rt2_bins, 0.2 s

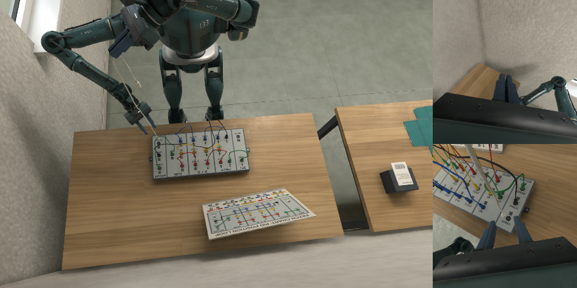R 415 -225 155, 51 37 -78, 59 -81 0, 38. L 445 -196 717, 32 -79 -52, -94 -34 -6, 3. Base. Camera 908 -9 1243, -33 8 -94, 11 99 4

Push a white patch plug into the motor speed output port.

0 128 128 128 128 128 128 166 128 128 128 128 128 128 242 128 128 128
